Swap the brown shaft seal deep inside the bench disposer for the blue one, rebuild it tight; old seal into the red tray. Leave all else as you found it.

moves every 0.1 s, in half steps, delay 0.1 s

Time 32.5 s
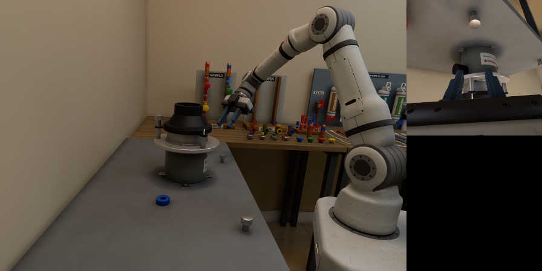C514 R520540492455578457569500428036e589457444

R459396482536524457500
R448402474533526455500
R440408467530528455500
R433420457526530458500
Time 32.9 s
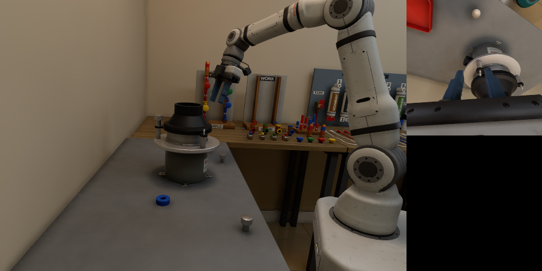C514 R511521488475595482556500417036e589453432

R425430447521530461500
R415446440515528471500
R410460434508528481500
R406478429501526491500
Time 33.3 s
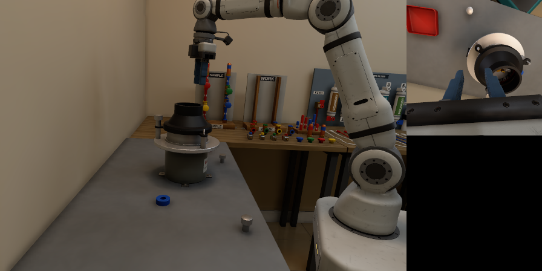C514 R492506474499600500535501406036e573457428

R403496426499522497500
R404526428498516499500
R414552431499512502500
R436582449499506502500
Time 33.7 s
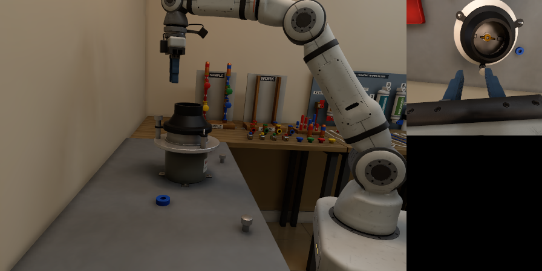C514 R472510459500600500522500403036e557465426

R460602466
R480604484
R493590493
R499564497
